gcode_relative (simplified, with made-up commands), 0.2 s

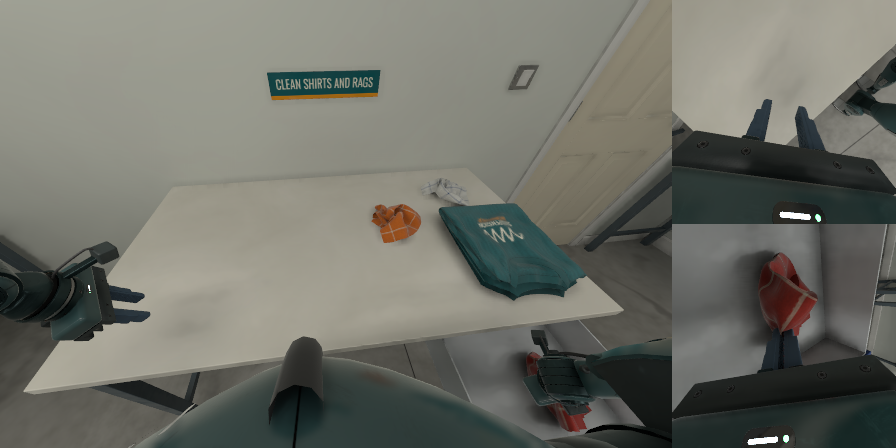R 167 -532 742, 1 -55 -84, 0 -84 55, 3. L 368 352 961, 34 -18 -93, -83 -52 -21, 34. Base. Head -7 43. Camera 112 -10 1380, 73 -9 -68, -12 -99 0

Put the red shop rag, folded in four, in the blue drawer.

T1 G91 G1 X0.2 Y11.5 Z-12.7 A-0.8 B0.2 C0.0 S4.7
